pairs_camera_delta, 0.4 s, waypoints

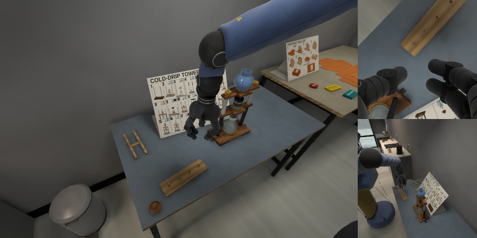R 92 65 685, 0 71 71, -95 -21 21, 28, tips 0 -26 177, 15 24 178, -15 24 178. Base. Head -10 43. Camera 774, 0 -73 -69

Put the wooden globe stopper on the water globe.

position x=-83 y=+119 z=-8 rotation rx=-0.6 ry=+0.0 rz=+0.0 grip=-1 thumb thumb_x=+0 thumb_y=+0 thumb_z=+0 index index_x=+0 index_y=+0 index_z=+0 middle middle_x=+0 middle_y=+0 middle_z=+0 | base forward=+0 left=+0 turn_left=+0.0
